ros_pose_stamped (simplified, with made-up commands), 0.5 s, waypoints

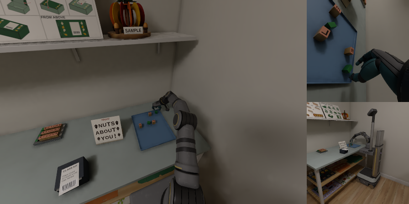R 656 -145 57, 26 -17 -95, 54 84 0, 18, tips 12 18 104, 13 61 105, 5 37 62. Base. Camera 21 127 676, 74 -28 -62, -36 -93 0
pose: {position: {x: 0.6556, y: -0.1452, z: 0.0569}, orientation: {x: 0.275, y: 0.949, z: -0.045, w: 0.150}}
gripper: {position: 0.0181}
thumb: {thumb_x: 0.0123, thumb_y: 0.0181, thumb_z: 0.1042}
index: {index_x: 0.0127, index_y: 0.0610, index_z: 0.1052}
middle: {middle_x: 0.0053, middle_y: 0.0366, middle_z: 0.0621}
base: {forward: 0.0000, left: 0.0000, turn_left: 0.000}

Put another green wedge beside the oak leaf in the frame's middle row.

pose: {position: {x: 0.6598, y: -0.1427, z: 0.0317}, orientation: {x: 0.279, y: 0.948, z: -0.042, w: 0.150}}
gripper: {position: 0.0178}
thumb: {thumb_x: 0.0123, thumb_y: 0.0190, thumb_z: 0.1042}
index: {index_x: 0.0126, index_y: 0.0599, index_z: 0.1051}
middle: {middle_x: 0.0053, middle_y: 0.0367, middle_z: 0.0628}
base: {forward: 0.0001, left: -0.0001, turn_left: 0.000}
